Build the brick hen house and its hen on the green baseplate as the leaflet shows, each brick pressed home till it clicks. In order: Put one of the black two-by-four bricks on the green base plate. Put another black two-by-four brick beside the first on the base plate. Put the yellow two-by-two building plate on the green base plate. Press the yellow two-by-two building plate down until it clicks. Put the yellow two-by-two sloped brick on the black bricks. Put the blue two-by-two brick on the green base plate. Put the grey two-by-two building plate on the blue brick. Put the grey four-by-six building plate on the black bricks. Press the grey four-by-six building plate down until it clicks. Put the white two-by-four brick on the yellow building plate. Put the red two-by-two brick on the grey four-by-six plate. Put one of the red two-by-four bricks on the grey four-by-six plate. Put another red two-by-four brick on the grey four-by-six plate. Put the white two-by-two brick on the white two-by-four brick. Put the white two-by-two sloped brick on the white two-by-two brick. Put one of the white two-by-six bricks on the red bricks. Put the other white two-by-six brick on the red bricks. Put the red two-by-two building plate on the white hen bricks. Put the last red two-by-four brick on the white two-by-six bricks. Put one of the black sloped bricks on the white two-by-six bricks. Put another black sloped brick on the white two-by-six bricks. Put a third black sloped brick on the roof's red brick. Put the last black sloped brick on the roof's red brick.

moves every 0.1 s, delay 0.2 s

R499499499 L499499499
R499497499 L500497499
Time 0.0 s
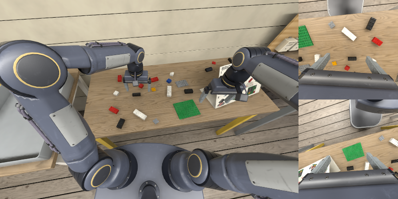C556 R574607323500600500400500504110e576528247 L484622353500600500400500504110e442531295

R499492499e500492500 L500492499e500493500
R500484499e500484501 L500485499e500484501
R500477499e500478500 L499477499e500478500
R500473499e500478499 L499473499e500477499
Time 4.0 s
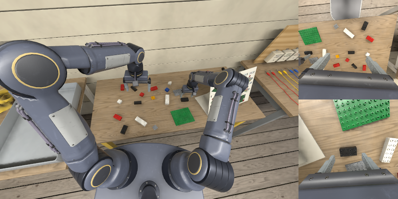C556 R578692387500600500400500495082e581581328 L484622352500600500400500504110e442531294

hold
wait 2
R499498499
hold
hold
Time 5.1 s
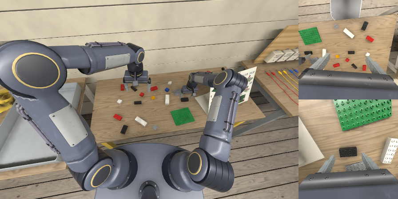C556 R578694387500600500400500495082e581583329 L484622352500600500400500504110e442531294

R499517499
R500509499
R500503499
hold
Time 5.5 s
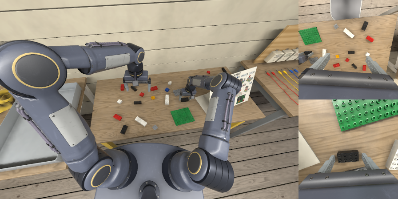C556 R578701387500600500400500495082e581588330 L484622352500600500400500504110e442531294

hold
hold
R499499499500500499460
R500499499500500499460
R499499499500499500460
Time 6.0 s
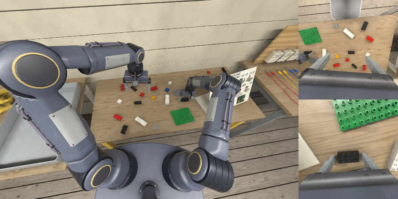C556 R578702387500600500400500495082e580589330 L484622352500600500400500504110e442531294

hold
R499499499500500500460
R500499499500501500460
R500499499500500500490
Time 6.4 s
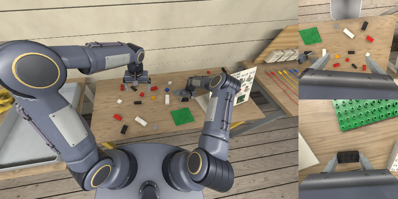C556 R578702387500600500400500494062e580589330 L484622352500600500400500504110e442531294

R500499499500500500490
R499499499500500500490
hold
hold
hold
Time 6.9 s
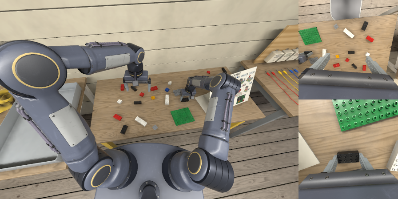C556 R578702387500600500400500494062e580589330 L484622352500600500400500504110e442531294

hold
R500492499
R498484497500502500500
R491476487501510500500
R483474475500520500500
R477478466500532500500
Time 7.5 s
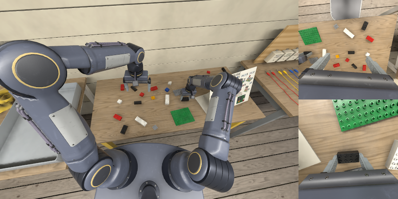C556 R577698386500600500400500497062e580582329 L484622352500600500400500504110e442531294

R473485461500542500500
R471491459499546500500
R471494459499547500500
R470497458500548500500
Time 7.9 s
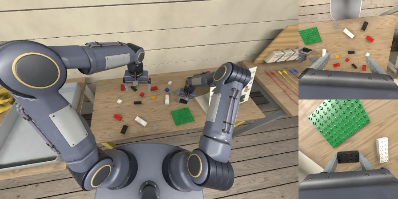C556 R569690374500600501407500538062e574570326 L484622352500600500400500504110e442531294

R472499459500545500500
R473506461500538500500
R478512467500527500500
R486516479499515500500
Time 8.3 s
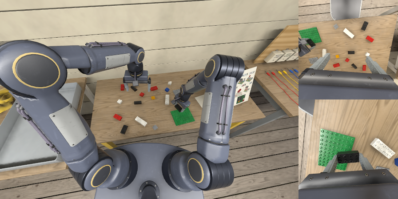C556 R555689356500600500458500591062e555559323 L484622353500600500400500504110e442531294

R495515490499506500500
R499510497
hold
hold
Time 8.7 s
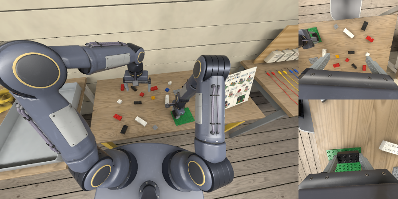C556 R550696348500600499476501597062e551562326 L484622353500600500400500504110e442531294

R500499500
hold
R500502500
R500505500
R500505500
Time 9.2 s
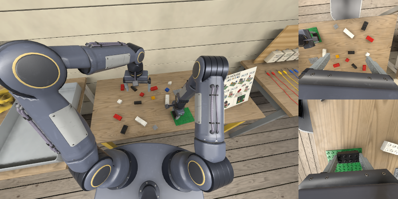C556 R550696348500600499476500597062e551562326 L484622353500600500400500504110e442531294

R500504499
R500503499
R500504499
R500503500
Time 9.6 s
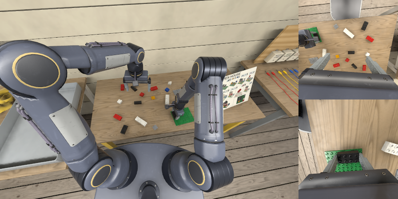C556 R550698348500600499476501597062e551564327 L484622353500600500400500504110e442531294

R500503499
hold
hold
R500507499
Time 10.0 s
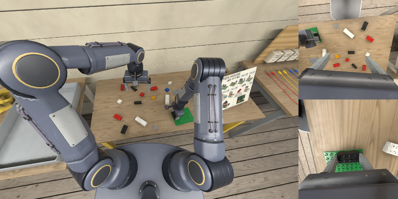C556 R550699349500600500476500597062e551565328 L484622353500600500400500504110e442531294

R500511499
R500513499
R500513499
hold
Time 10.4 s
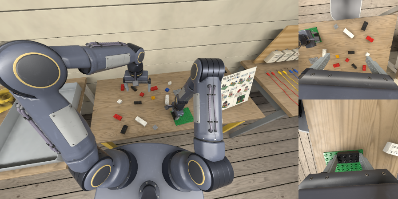C556 R550700349500600500476500597062e551566329 L484622353500600500400500504110e442531295

R500512499
R500507499
R500502499
R500501499
hold
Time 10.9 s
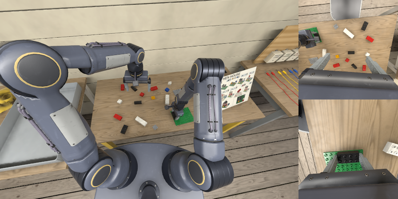C556 R550700349500600500476500597062e551566329 L484622353500600500400500504110e442531295

R500501498
hold
R500501498500500500511
hold
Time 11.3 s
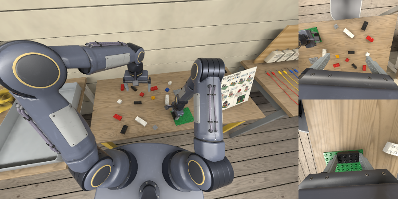C556 R550700349500600500476500597062e551566328 L484622353500600500400500504110e442531294

hold
hold
hold
hold
R500499499
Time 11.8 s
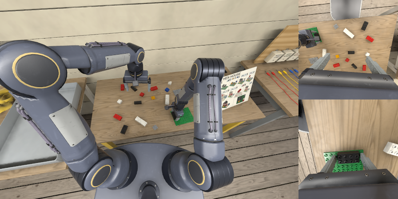C556 R550701349500600500476500597073e551566328 L484622353500600500400500504110e442531294

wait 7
R500492500 L493500499
R499484499 L483502499
R491476497501499499500 L468503499
R481473494500497499500e488477485 L454505500
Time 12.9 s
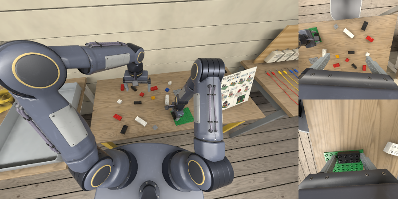C556 R550699349500600500476500597073e551563327 L482622353500600500400500504110e440531293

R463478488500493500500e478482486 L444506500
R448487484500488500500 L439507500
R441495482500483500500 L439507500
R439499482500479500500 L438507500
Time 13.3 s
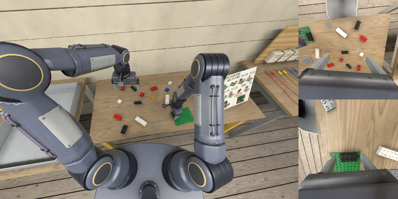C556 R539689346500600500469500595073e541556321 L462625353500600500400500504110e431530289

R438501481500477500500 L438507500
R438502481500477500500 L439506500
R439503482500478501500 L443506500
R439503482499478501500 L450505500
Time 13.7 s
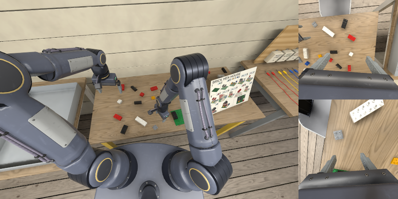C556 R513689339501600500442500581073e522556316 L437628354500600500400500504110e425531286

R439503482500477500500 L463504500
R440502482500478500500 L478502499
R440502481500478501500e471512488 L490500499
R439503481500479501500e473514489
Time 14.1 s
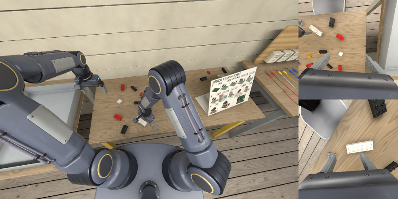C556 R491690333501600500421501561073e510559312 L419630355501600500400501504110e422532287

R444503483500484500500
R448502484500488500500
R462501488500494501500
R477501492500498501500
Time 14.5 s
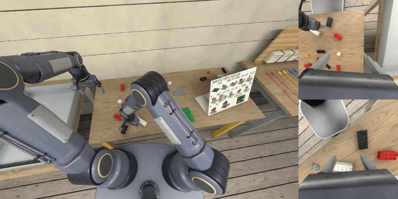C556 R462692325501600500406501534073e495566305 L416631355500600500400500504110e421533287

R490500497
hold
hold
hold
